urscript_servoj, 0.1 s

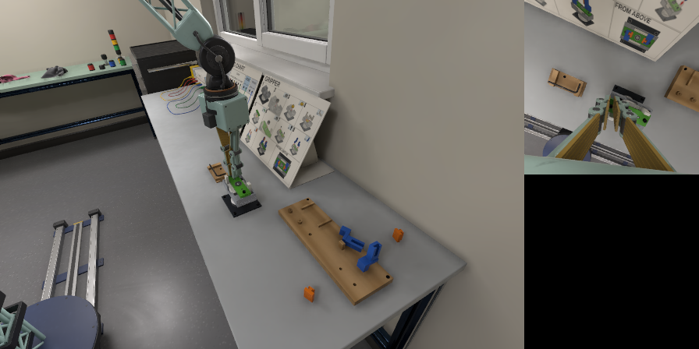R joints 8 54 90 1 36 -24, 887 -116 96, 0 1 -100, 27 -96 -1, 8. Torso joints 167. Base. Camera 696 -780 557, 32 75 -58, 89 -45 -8
servoj([0.1370, 0.9473, 1.5662, 0.0125, 0.6333, -0.4255])
rq_move(243)
set_torso([0.167])
set_base([0.000, 0.000, 0.0000])

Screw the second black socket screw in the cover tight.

servoj([0.1408, 0.9490, 1.5670, 0.0143, 0.6281, -0.1167])
rq_move(255)
set_base([0.000, 0.000, 0.0004])
